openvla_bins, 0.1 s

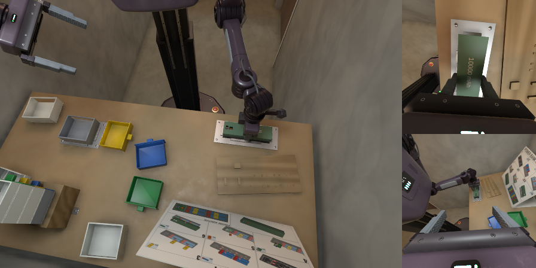R -287 -201 491, 84 19 51, -9 97 -21, 110. L 180 -13 828, 5 40 92, -16 91 -38, 52. Base. Camera 806, -5 -40 -92

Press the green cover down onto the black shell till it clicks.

128 128 128 128 128 128 255 128 129 129 128 128 128 98 128 128 128
